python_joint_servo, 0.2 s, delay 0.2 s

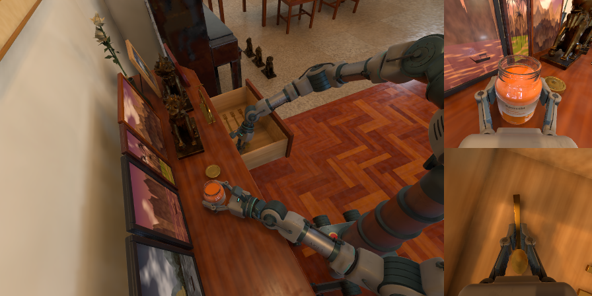R joints 29 53 -48 62 -93 42 134, 516 -462 23, 39 25 -88, 56 -83 1, 8. L joints 34 -3 -45 68 -17 -16 -142, 654 -136 249, 83 -54 -14, -54 -84 1, 69. Torso joints 455. Base. Camera 573 193 897, 2 -62 -78, -98 13 -13
right.servo_j([0.499, 0.926, -0.834, 1.086, -1.629, 0.737, 2.339])
right.gripper.move(0.008)
left.servo_j([0.594, -0.054, -0.787, 1.193, -0.288, -0.277, -2.471])
left.gripper.move(0.069)
torso.move(0.455)
base.move(0.000, 0.000, 0.000)

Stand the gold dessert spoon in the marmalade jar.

right.servo_j([0.436, 0.976, -0.783, 1.076, -1.448, 0.863, 1.905])
right.gripper.move(0.000)
left.servo_j([0.597, -0.054, -0.788, 1.191, -0.286, -0.279, -2.470])
left.gripper.move(0.060)
